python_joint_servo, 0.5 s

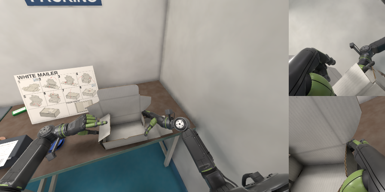R joints 2 18 0 107 65 -58 30, 470 -128 903, 5 90 -44, 99 -9 -7, 96, tips 30 -39 104, 21 129 108, 4 130 108, -13 131 105, -31 126 83. L joints 36 31 -36 72 140 -77 -103, 467 73 966, 3 -87 -49, 21 48 -85, 67, tips 15 9 124, 15 -101 125, 6 -44 74, -10 -40 66, -22 -39 60. Torso joints 449. Base. Head -18 40. Camera 101 -27 1428, 73 -24 -64, -31 -95 0
right.servo_j([0.039, 0.317, 0.008, 1.873, 1.127, -1.010, 0.521])
right.gripper.move(0.096)
right.move_thumb(0.030, -0.039, 0.104)
right.move_index(0.021, 0.129, 0.108)
right.move_middle(0.004, 0.130, 0.108)
right.move_ring(-0.013, 0.131, 0.105)
right.move_little(-0.031, 0.126, 0.083)
left.servo_j([0.624, 0.542, -0.631, 1.251, 2.450, -1.352, -1.805])
left.gripper.move(0.067)
left.move_thumb(0.015, 0.009, 0.124)
left.move_index(0.015, -0.101, 0.125)
left.move_middle(0.006, -0.044, 0.074)
left.move_ring(-0.010, -0.040, 0.066)
left.move_little(-0.022, -0.039, 0.060)
torso.move(0.449)
base.move(0.000, 0.000, 0.000)
head.move(-0.317, 0.692)

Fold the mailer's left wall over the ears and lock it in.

right.servo_j([0.019, 0.304, 0.003, 1.861, 1.140, -0.980, 0.461])
right.move_thumb(0.015, -0.039, 0.105)
right.move_index(0.021, 0.124, 0.110)
right.move_middle(0.004, 0.131, 0.108)
right.move_little(-0.031, 0.126, 0.082)
left.servo_j([0.618, 0.510, -0.631, 1.229, 2.445, -1.350, -1.819])
left.gripper.move(0.060)
left.move_thumb(0.015, 0.008, 0.125)
left.move_index(0.015, -0.090, 0.125)
left.move_middle(0.006, -0.043, 0.075)
left.move_ring(-0.010, -0.040, 0.067)
left.move_little(-0.021, -0.039, 0.060)
